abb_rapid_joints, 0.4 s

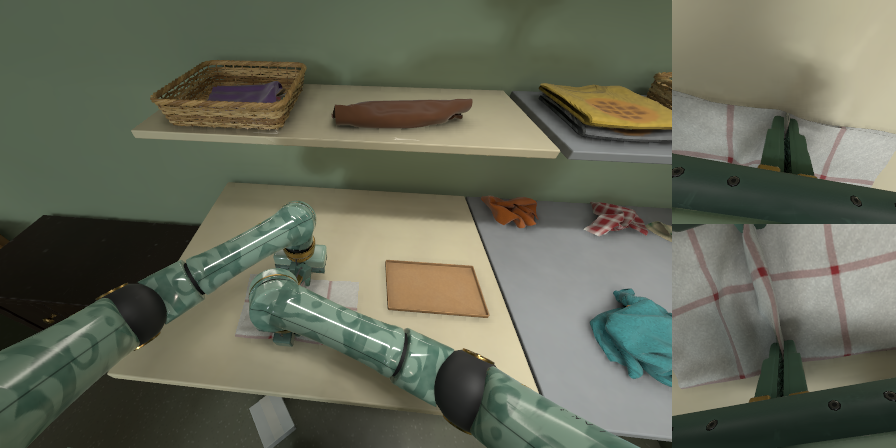R joints 41 -11 -72 81 63 -122 116, 358 120 835, 17 1 -98, 0 -100 -1, 3. L joints 49 20 -57 83 84 -115 -94, 484 121 834, 1 -1 -100, 0 -100 1, 3. Torso joints 368. Base. Head 6 46. Camera 135 8 1406, 69 7 -72, 10 -99 0
T_ROB_R: MoveAbsJ [41.1,-10.7,-71.9,80.9,63.2,-121.8,116.2], vmax, fine, tool0;
T_ROB_R: g_MoveTo 2.7;
T_ROB_L: MoveAbsJ [48.9,19.5,-56.9,82.5,83.6,-115.4,-93.9], vmax, fine, tool0;
T_ROB_L: g_MoveTo 2.9;
Set_torso [368.3];
Set_base [0.0,0.0,0.0];
Set_head [5.8,45.8];

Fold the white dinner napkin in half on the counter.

T_ROB_R: MoveAbsJ [41.4,-11.3,-69.9,83.9,66.9,-128.1,119.0], vmax, fine, tool0;
T_ROB_R: g_MoveTo 1.4;
T_ROB_L: MoveAbsJ [50.5,20.7,-57.0,85.8,87.9,-119.5,-89.2], vmax, fine, tool0;
